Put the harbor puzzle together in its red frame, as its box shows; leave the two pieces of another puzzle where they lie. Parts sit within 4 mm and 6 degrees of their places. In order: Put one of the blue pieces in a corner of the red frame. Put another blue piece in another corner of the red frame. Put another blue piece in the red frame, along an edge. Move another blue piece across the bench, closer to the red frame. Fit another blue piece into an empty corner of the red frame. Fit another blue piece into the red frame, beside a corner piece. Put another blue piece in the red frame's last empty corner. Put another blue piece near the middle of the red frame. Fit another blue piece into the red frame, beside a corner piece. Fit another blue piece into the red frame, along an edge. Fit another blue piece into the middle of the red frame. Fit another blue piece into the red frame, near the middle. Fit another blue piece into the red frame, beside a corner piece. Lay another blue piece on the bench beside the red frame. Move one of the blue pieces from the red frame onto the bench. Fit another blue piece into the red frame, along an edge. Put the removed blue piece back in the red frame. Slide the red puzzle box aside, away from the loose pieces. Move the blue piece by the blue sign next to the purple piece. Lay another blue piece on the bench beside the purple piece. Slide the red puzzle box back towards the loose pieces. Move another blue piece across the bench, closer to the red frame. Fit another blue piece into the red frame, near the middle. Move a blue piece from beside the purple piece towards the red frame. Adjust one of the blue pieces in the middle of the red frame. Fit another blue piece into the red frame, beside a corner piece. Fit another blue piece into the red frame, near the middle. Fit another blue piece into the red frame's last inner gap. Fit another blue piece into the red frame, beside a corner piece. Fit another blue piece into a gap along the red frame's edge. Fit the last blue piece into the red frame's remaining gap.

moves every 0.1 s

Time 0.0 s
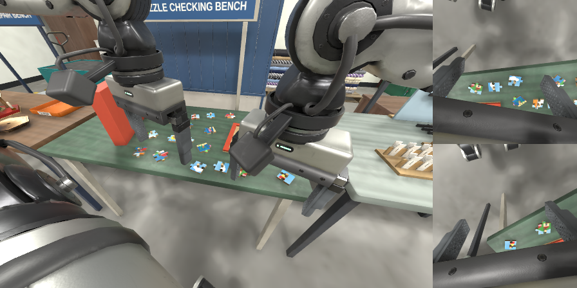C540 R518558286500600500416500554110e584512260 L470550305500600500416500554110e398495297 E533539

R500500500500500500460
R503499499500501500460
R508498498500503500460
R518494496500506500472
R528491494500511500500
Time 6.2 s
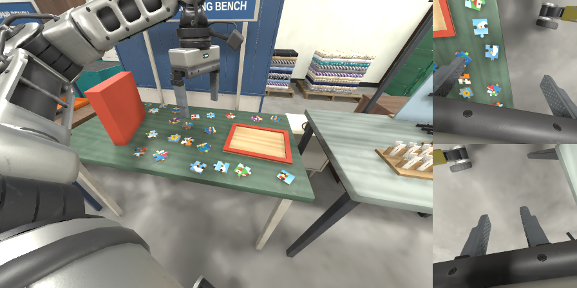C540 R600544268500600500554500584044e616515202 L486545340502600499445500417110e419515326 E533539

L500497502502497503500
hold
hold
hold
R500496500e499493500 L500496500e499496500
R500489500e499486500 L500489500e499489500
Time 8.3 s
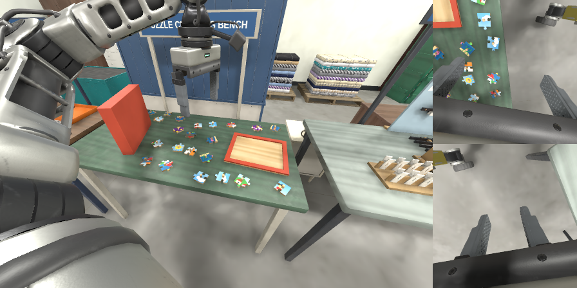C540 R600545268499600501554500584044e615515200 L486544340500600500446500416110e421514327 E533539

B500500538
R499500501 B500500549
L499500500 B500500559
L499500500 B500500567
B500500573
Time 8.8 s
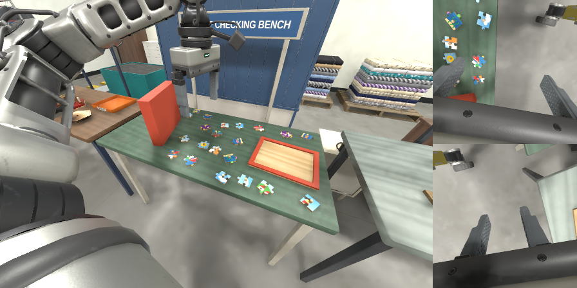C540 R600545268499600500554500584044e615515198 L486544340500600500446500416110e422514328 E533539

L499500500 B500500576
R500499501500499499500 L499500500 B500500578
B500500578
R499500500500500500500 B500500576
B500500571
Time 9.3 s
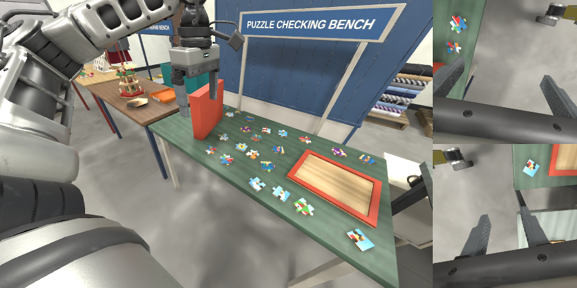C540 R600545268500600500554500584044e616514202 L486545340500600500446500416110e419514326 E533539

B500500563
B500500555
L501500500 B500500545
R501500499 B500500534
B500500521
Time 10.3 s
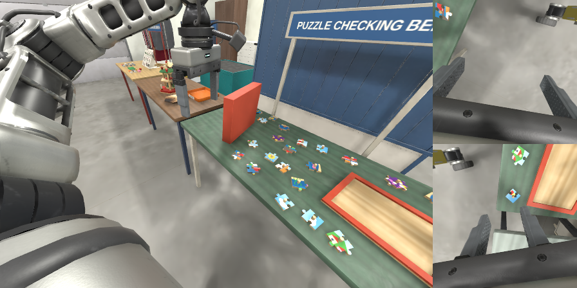C540 R600545268500600501554499584044e616515202 L486544340500600500446500416110e420514327 E533539

B556501522
R500500502 L500500501 B561501524
B561501524
L499500500 B558502522
L499500500 B550501520
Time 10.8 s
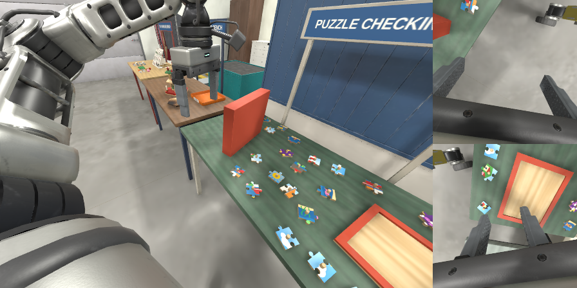C540 R600545268500600500554500584044e614515198 L486545340500600500446500416110e419514324 E533539

B540501516
B527500511
L500499498 B513500505
R499499497 B505500495
R499499497 B508500481
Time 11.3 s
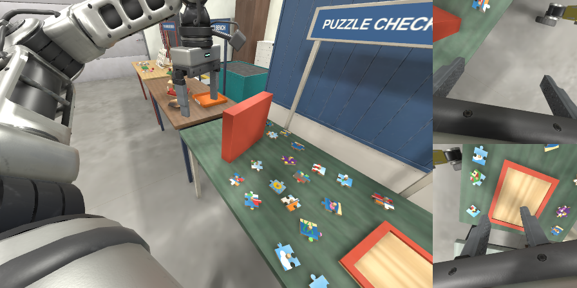C540 R600545268500600500554500584044e616515202 L486545340500600500446500416110e420514326 E533540

B518500465
R503502502 L503501502 B528499452
B535498440
R501501499 L502500500 B539497432
R501500498500501500500 B541497428
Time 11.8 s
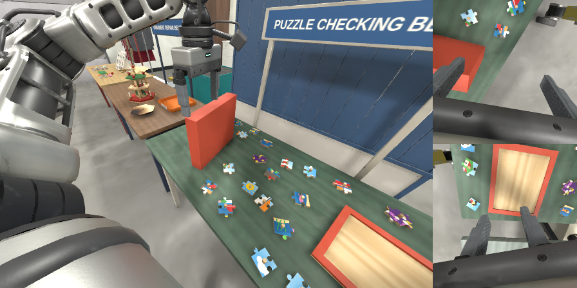C540 R600545267500600500554500584044e615515203 L487544340500600500446500416110e416514323 E533539

B541498428
B539498432
B534498438
B528498449
B521499462
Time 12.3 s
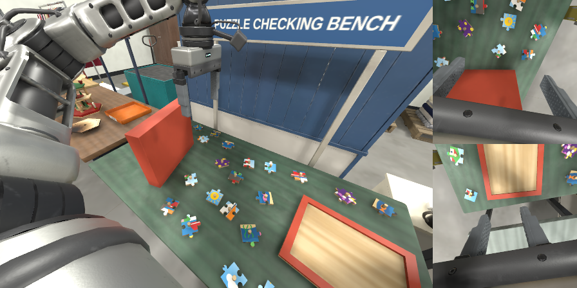C540 R600545267500600500554500584044e615515202 L487544340500600500446499416110e418513325 E533540

R498499500 L498500499 B513500477
R498499501
R498499501500499500500 L497499499
L498499499
hold
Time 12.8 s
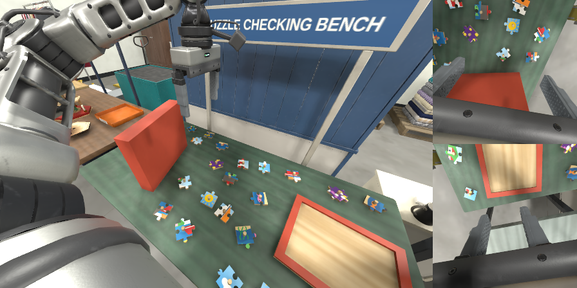C540 R600544268500600500554500584044e616515202 L486544340500600500446500416110e420514327 E533539

hold
hold
hold
E496502
E476513
E445529
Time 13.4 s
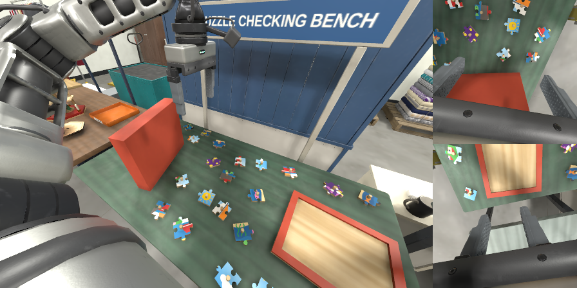C540 R599544270500600500552500586044e616514205 L484544340500600500448500414110e418513325 E531540

E414546
E396556
E399555
E422542
hold
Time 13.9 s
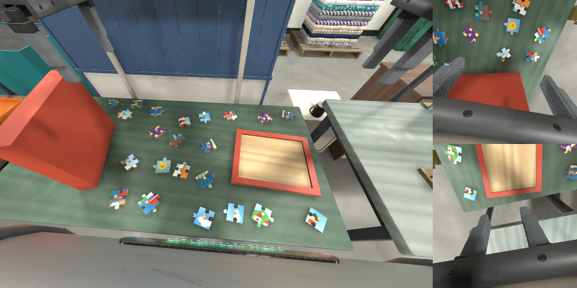C556 R567539317500600500504500600044e614509268 L433539323500600500496500400110e382508278 E502556

hold
hold
hold
hold
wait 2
L494501499500497500500
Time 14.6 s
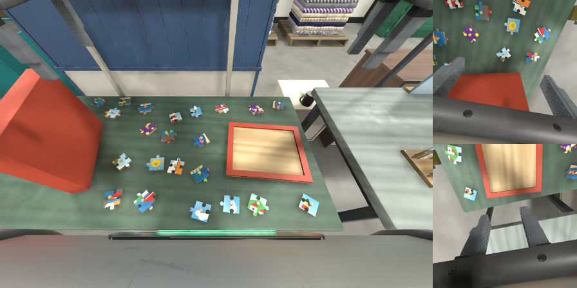C557 R564539320500600500500500600044e612509273 L429539321500600500500500400110e380508273 E500557

L487502499500493500500
L474503498500485501500
L463504497500476502500
L453505496499465503500
L449506495499457503500
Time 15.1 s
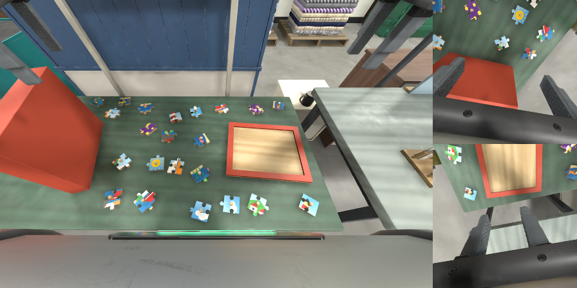C557 R564539320500600500500500600044e612509273 L413541319498600499535500406110e375512266 E500557

L449506495498453503500
L452505495498452503500e492506482
L456506496497453502500e494501483
L458506496497453502500e496498487
L459508496497453502500e496501488
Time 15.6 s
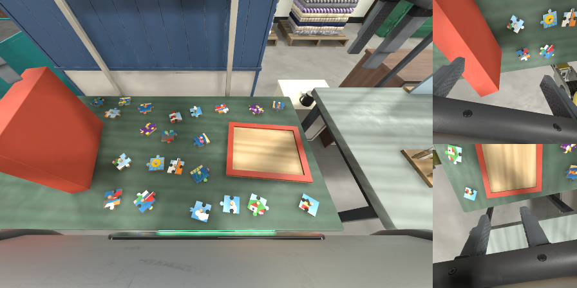C557 R564539320500600500500500600044e612509273 L388544317498600492594499467110e371515257 E500557

L459510496497453501500e497502492
L460513496496452500500
L460514496496452500500
L459516496497453499500
L457517497498453499500
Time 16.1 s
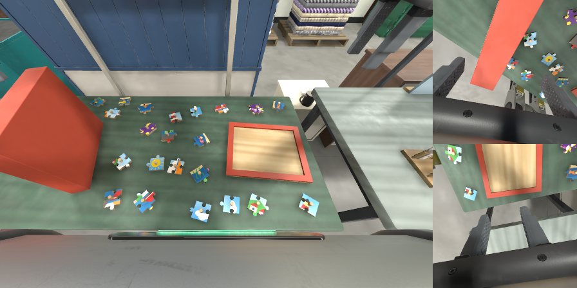C557 R564539320500600500500500600044e612509273 L367551315509599487586499552110e369518253 E500557

L453518496498453499500
L451519496498455498500
L454518496498462498500
L461515497499472499500
L472511499500484500500
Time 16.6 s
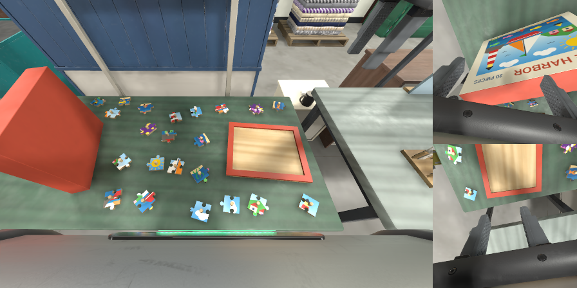C557 R564539320500600500500500600044e612509273 L345559313520598493532500595110e369520256 E500557

L483507500500493500500
L492503501
hold
hold
hold
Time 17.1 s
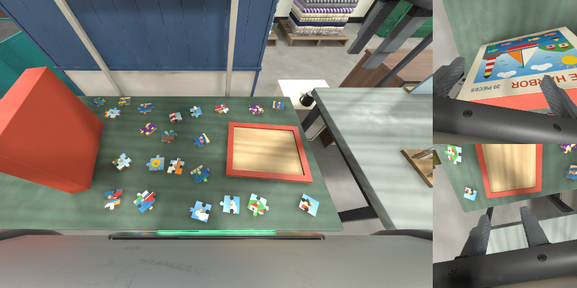C557 R564539320500600500500500600044e612509273 L338562313520598495522500598110e370520259 E500557

R495504499 L506497500500503501460
R490509497500501501500 L514493500500508501460
R480517495500502502500 L526487500501516501460e496498486
R472524493500502503500 L536482500501525502474
R462532491500503504500 L547479501501537503500
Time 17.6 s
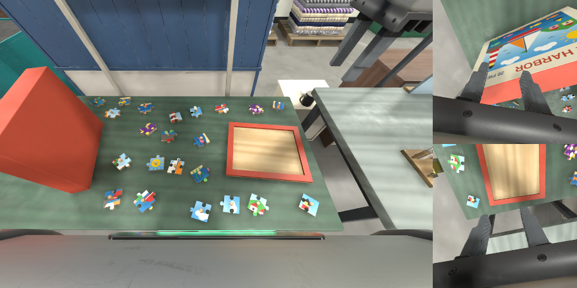C557 R556545318497600500502500600044e611510275 L348557313516598492543500590044e369519253 E500557

R456538490500505505500 L553479501502545503500
R452541489500506506500 L553484501503549502500
R452541488501506507500e488507518 L551490500503550502500
R452541488501506508500e487507518 L549496500503550501500
R453541489501507509500 L548499501503550500500
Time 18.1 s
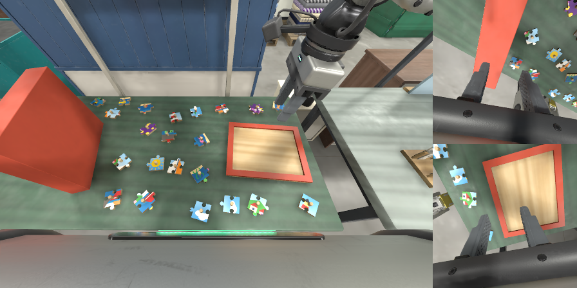C557 R531567313487599502512500599044e605515285 L375550313501599489597501524044e368519251 E500557

R454543489501507509500 L547501501504550499500
R455545490502507509500 L545502502504550499500e501495502
R457547490502507508500 L541505501503548498500
R458547490502507508500 L539508501503546497500
R458547491503507508500 L537515501502547497500
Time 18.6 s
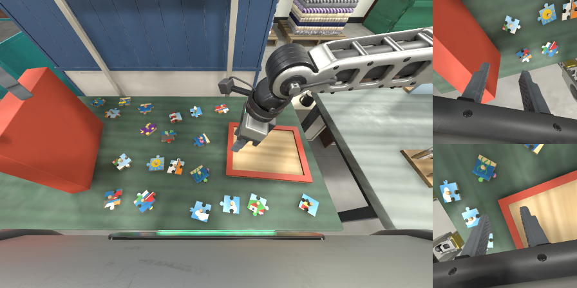C557 R508591307473596506525501597044e593526297 L398552313497600497580501440044e369518253 E500557

R458547491503507507500 L536519502502548496500
R458547491502506506500 L533524501502549496500
R459547491502505506500 L530527501501549495500e501501505
R466543493503504505500 L527531501500549495500e502500507
R474537495502503504500 L525534501500550495500e503502510
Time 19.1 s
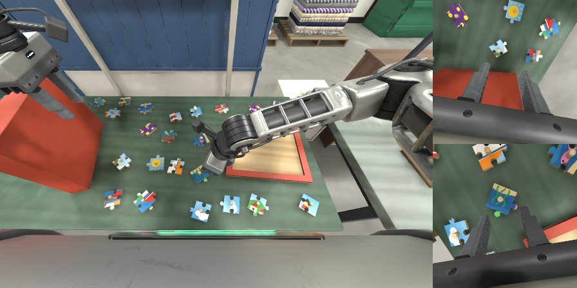C557 R487615302463592513534501594044e576546304 L415565314503600500502500400044e370518257 E500557

R485527498501502502500 L522537500499550495500e503504512
R493518500 L520539500498550496500
R498509500 L518541500498550496500
R500503500 L517543500497550497500
L517546500496550497500e513504529
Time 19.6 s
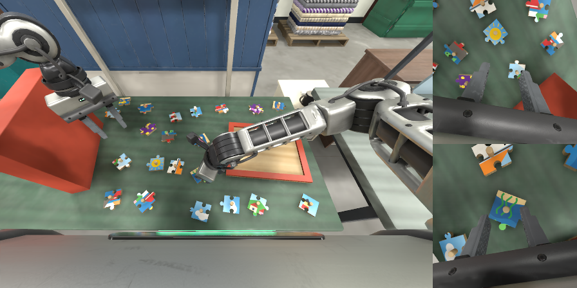C557 R482623301462591514536500593044e571553304 L426586314506599491422499438044e373521267 E500557

L517549500496550498500
L518552501496549499500
L519555500496547499500
L517552500497540500500
L513545500498531500500
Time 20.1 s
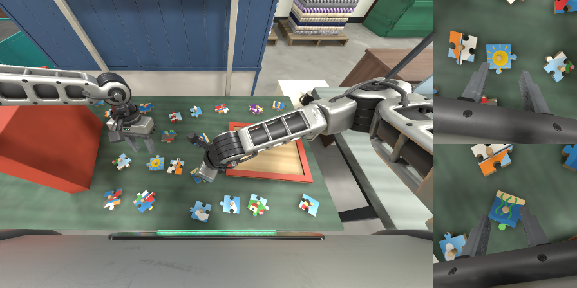C557 R482623301462591514536500593044e571552304 L435614314496598481402499518044e385528286 E500557

L508532500499519500500e518512518
L503520500500509500500
L501508501500503500500
hold
L500500500
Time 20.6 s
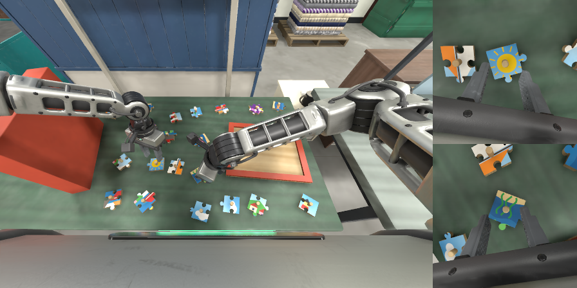C557 R482624301462591514536500593044e571553304 L437624314492598481407499536044e390533291 E500557

hold
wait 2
R499504501501500500489
R498510502
R495517502
R494522503
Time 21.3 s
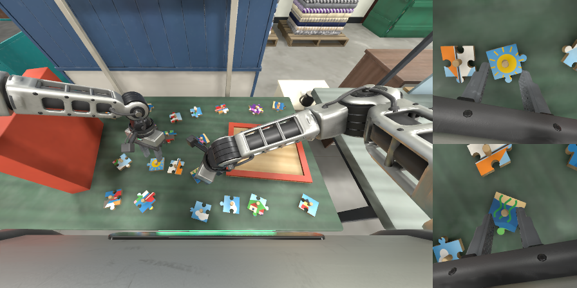C557 R481629302462591515536500593033e570555303 L437624314492598481407499536044e390533291 E500557

R495519502
R497513501500500501489e495505500
R498506501e497501501
R499502501500500500478
hold
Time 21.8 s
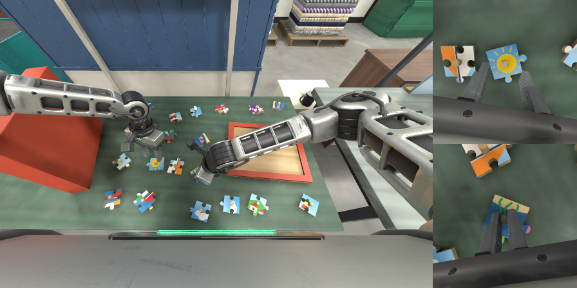C557 R479633302462591515536500593010e568558303 L437624314492598481407499536044e390532291 E500557

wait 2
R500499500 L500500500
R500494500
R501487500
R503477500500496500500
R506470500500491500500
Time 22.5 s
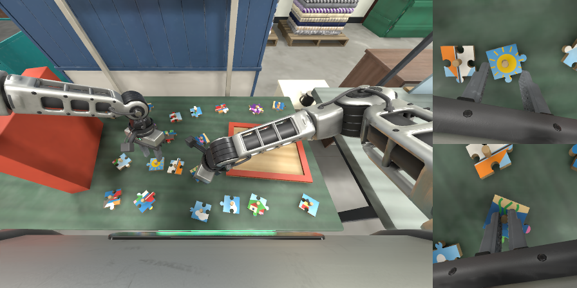C557 R480628302461591514534500594010e569554304 L437624314492598481407499536044e390532291 E500557

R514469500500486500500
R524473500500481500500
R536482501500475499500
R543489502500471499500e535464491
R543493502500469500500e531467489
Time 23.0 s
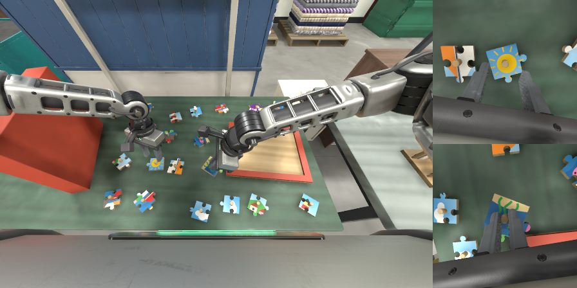C557 R495616303459591499496499600012e583537302 L437624314492598481407499536044e390532291 E500557

R541494502500468500500
R541496501500467500500
R545497501499464499500e528510481
R548497501500460499500e525515481
R552499501500455500500e516506487
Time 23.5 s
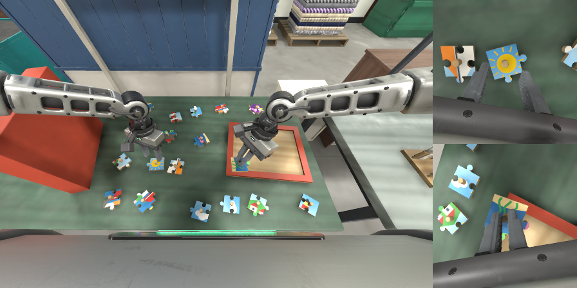C557 R518613303468591476438499579010e598535293 L437624314492598481407499536044e390532291 E500557

R555500502500452500500
R558502502500451499500
R561504503500451499500
R563506504500453499500
R563508504501455499500e510496490
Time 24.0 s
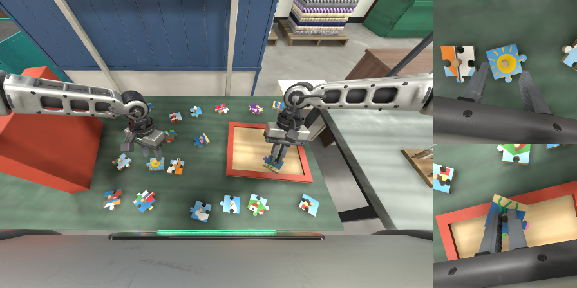C557 R546614304494591460401499512010e604534288 L437623314492598481407499536044e390532291 E500557

R559510504501461499500e512495488
R552512504501469499500e510499489
R538518503500478499500e506504493
R524523502500486499500e501507498
R512522501500493499500e498507502
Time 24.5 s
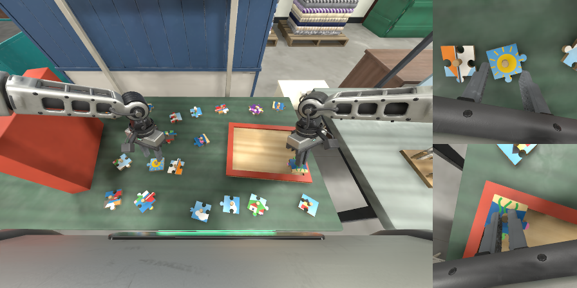C557 R572623306517591464410500456010e608536284 L437624314492598481407499536044e390533291 E500557

R504517501
R500510501501499500500
hold
R500501499
hold
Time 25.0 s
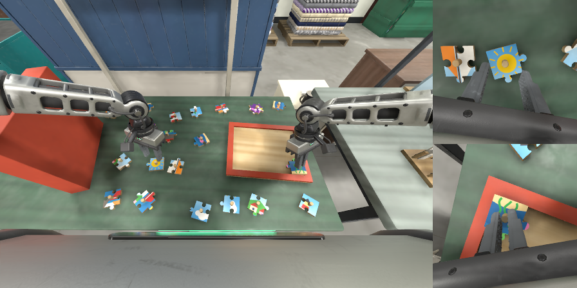C557 R574627306519592465412500453010e607537285 L437623314492598481407499536044e390532291 E500557

hold
R499501500500502500500
R499502500500503500500
R499503501
R499503501
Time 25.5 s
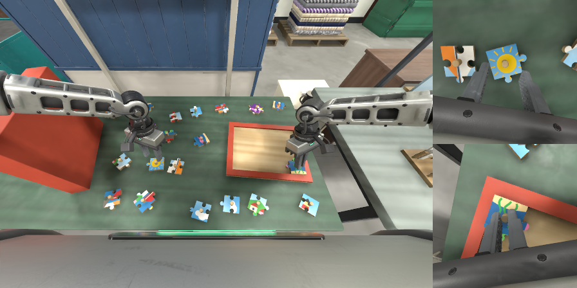C557 R573628306518592464410500456010e607537285 L437624314492598481407499536044e390532291 E500557

R500504501
R500505501
R501507501
R500506500
R500507499
